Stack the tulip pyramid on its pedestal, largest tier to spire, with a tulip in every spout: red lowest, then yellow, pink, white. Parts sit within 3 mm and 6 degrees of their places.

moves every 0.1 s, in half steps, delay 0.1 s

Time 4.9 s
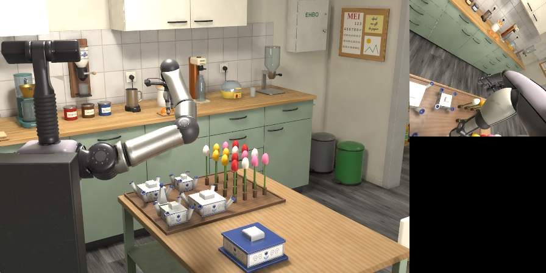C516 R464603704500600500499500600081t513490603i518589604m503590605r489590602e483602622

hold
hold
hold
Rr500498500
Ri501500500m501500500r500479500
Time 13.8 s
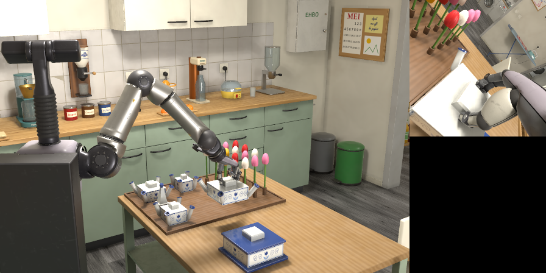C516 R522659647499600500588501548040t513513605i520566605m505566605r491536547e449566634

R550512341e573542487
R550512341e577546476
R545512350498498499500e578544463
R542510362e575550463
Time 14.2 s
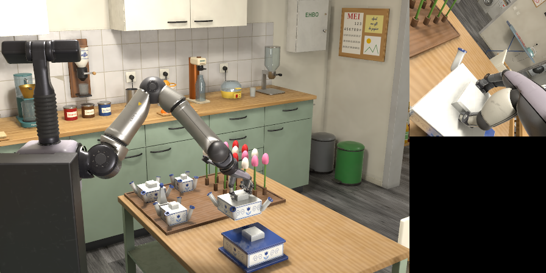C516 R530662624499600500587501549040t513513605i520566605m505566605r491536547e458571632

R535508386e566552472
R528508414e551546477
R518504446e535532481
R510502471501500498500
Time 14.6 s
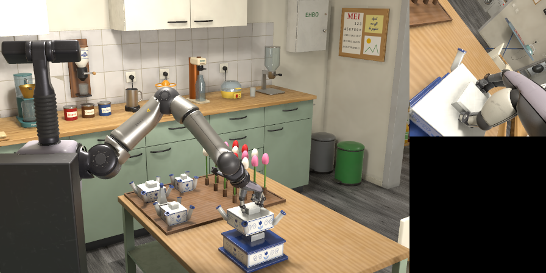C516 R537664603500600499587501550040t513513605i520566605m505566605r491536547e470580626

R503500488
hold
hold
hold
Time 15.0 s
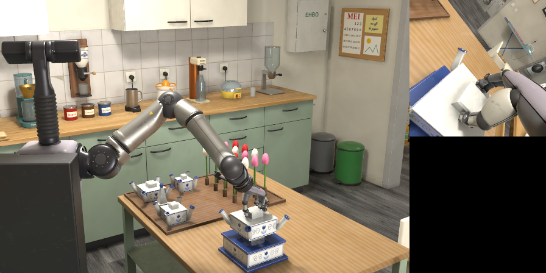C516 R539665600500600500587500550040t513513605i520566605m505566605r491536547e471580625

hold
hold
R496494502
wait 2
R496496502499500502500
R498498503
R498506503
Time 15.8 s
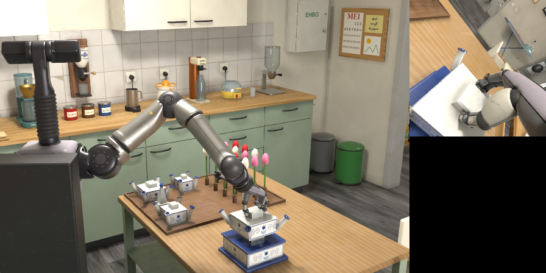C516 R538665601499600499587501550040t513513605i520566605m505566605r491536547e471580625

R498514503
R496520502
R497522501
R497522501
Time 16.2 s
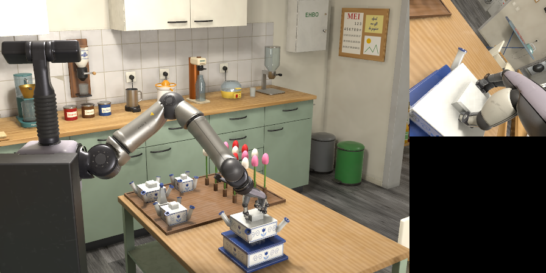C516 R539668601499600499587501550040t513513605i520566605m505566605r491536547e472582624

R497516501
R497508501
hold
R496498500
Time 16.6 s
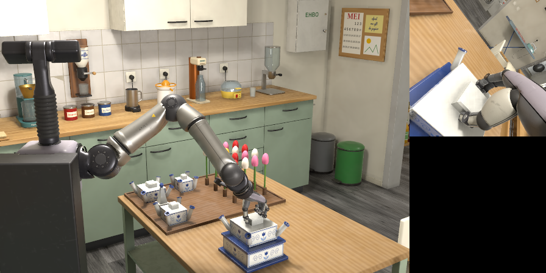C516 R539671601499600499587501550040t513513605i520566605m505566605r491536546e473583624

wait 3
R497496501t501515497i499492499m500493498
Rt500499500i500499500m500499500
R497494501t500498500i500502500m500501500
R497490501t500498500i500503500m500503500
R496474500t500497500i500504500m500504500
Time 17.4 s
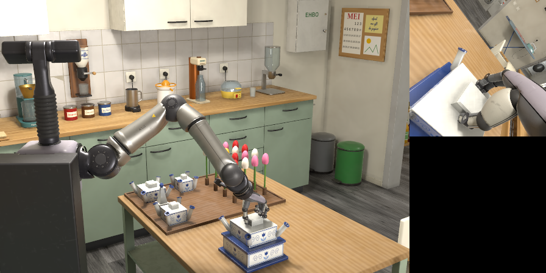C516 R539671601499600500587501550044t513511605i520567605m505567605r491536546e473583624

R496458502t500492500i500507500m500508500r500499502
R492454514t500490500i500508500m500509500r500498505
R485458533t500493500m500505500r500498506
R468468574r500498505
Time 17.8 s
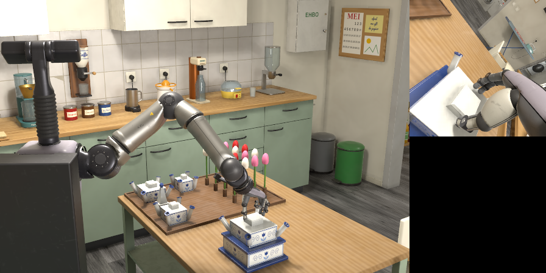C516 R538666601499600499587501550057t513505605i520574605m505575605r491535548e471581625

R452478616r500500504e434466563
R441482646r500500503e420468576
R437486661t500501500e412474578
R436486662e407480575
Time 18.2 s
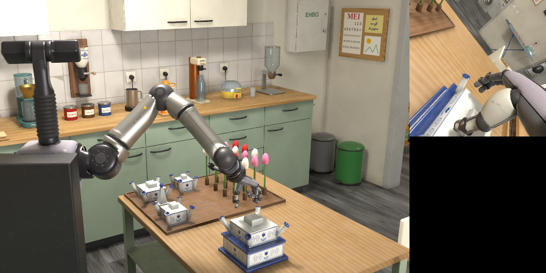C516 R531661620500600499587501550063t513501605i520577605m505577605r491534555e458574637

R436486662e404488568
R436486659e404496564
R435486661e403502558
R433486660e404510557
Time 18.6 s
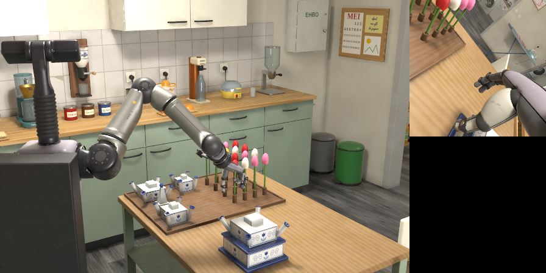C516 R523660643500600499587501550062t513502605i520577605m505577605r491534555e446572646

R431486659500504500500e403518554
R431488652500510500500e401530553
R431488643502514501500e400544555
R434492626503520499500
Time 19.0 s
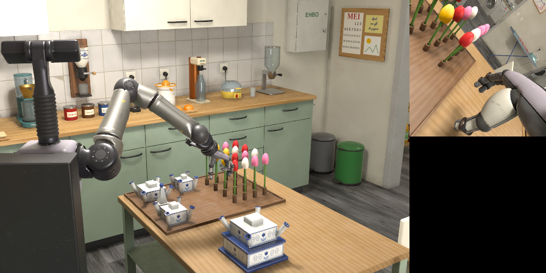C516 R511657672499600499588501547062t513502605i520577605m505577605r491534555e425577657

R439494610503524499500
R445496597501528498500
R448496588500532500500
R449498579500536500500
